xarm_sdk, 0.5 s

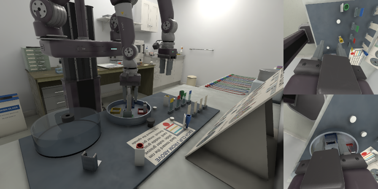R 336 32 878, 0 0 -100, 71 70 0, 43. L 391 234 997, 0 0 -100, 97 -26 0, 43. Base. Camera 815 -388 1129, -65 68 -34, 72 70 3
right.set_servo_cartesian([335.7, 31.9, 877.9, 179.9, -0.2, 134.5])
right.set_gripper_position(391)
left.set_servo_cartesian([390.8, 234.1, 996.7, -180.0, 0.3, 74.9])
left.set_gripper_position(391)
base.move(0.0, 0.0, 0.0)

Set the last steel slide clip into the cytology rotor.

right.set_servo_cartesian([337.8, 28.8, 938.2, 179.9, -0.2, 132.1])
left.set_servo_cartesian([390.8, 234.2, 996.6, -180.0, 0.2, 74.9])
base.move(-0.1, 0.2, 0.0)
